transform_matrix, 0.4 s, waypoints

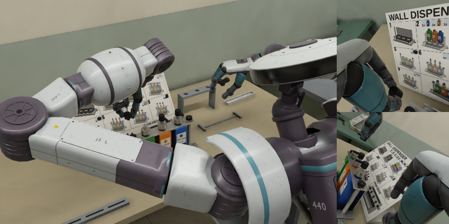R 641 -122 1014, 19 42 -89, 36 81 46, 18, tips 21 31 154, 23 84 155, 9 55 93. L 620 264 1037, 1 -1 -100, -53 -85 1, 5, tips 21 -41 153, 23 -77 155, 9 -56 78. Base. Camera -383 575 1671, 77 -36 -52, -43 -90 -2
right matrix: -0.914 0.361 0.188 0.641 0.407 0.810 0.423 -0.122 0.000 0.463 -0.886 1.014; gripper: 0.018; thumb: 0.021 0.031 0.154; index: 0.023 0.084 0.155; middle: 0.009 0.055 0.093
left matrix: 0.846 -0.533 0.007 0.620 -0.533 -0.846 -0.011 0.264 0.012 0.006 -1.000 1.037; gripper: 0.005; thumb: 0.021 -0.041 0.153; index: 0.023 -0.077 0.155; middle: 0.009 -0.056 0.078
base: 0.000 0.000 0.000

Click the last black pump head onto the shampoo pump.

right matrix: -0.913 0.360 0.191 0.641 0.407 0.809 0.423 -0.121 -0.002 0.464 -0.886 1.015; index: 0.023 0.085 0.155
left matrix: 0.962 -0.272 -0.005 0.609 -0.273 -0.962 -0.008 0.209 -0.003 0.010 -1.000 1.029; gripper: 0.000; thumb: 0.023 -0.058 0.147; index: 0.027 -0.061 0.149
